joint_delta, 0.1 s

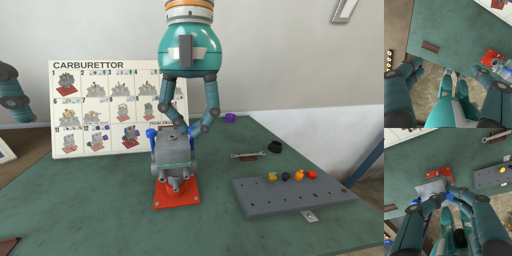R joints 85 39 -65 106 -94 95 6, 404 -41 172, 0 0 -100, -23 -97 0, 3, tips 0 -11 144, 12 10 146, -12 10 146. L joints 85 79 -67 125 -81 87 -5, 369 239 221, 0 -1 -100, 35 -94 1, 95, tips 0 56 146, 12 -55 147, -12 -56 147. Torso joints 481. Base. Head -9 29. Camera 198 -13 283, 87 -13 -48, -15 -99 0

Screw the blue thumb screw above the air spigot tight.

R500501501500500501503508t500491501i500509501m500509501 L500500500500500500500500t500500500i500500500m500500500 B500500500 E501500
